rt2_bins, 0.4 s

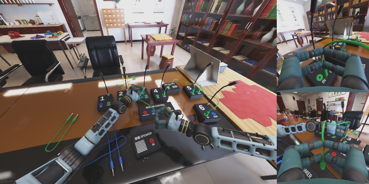R 411 -87 171, 54 83 -14, 84 -54 0, 0, tips 19 -6 109, 19 7 109, -19 8 109, -19 -8 109. L 636 -27 157, 79 -61 -3, -61 -78 -10, 0, tips 19 5 109, 19 -7 110, -19 -8 110, -19 7 109. Base. Head 0 44. Camera 136 -2 597, 72 0 -69, -1 -100 0

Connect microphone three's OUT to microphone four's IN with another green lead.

0 128 128 128 128 128 128 255 128 128 128 128 128 128 128 128 128 128 128 128 150 112 124 128 129 129 255 128 128 128 128 128 128 128 128 128 128 128 128 128 128 128 128 128
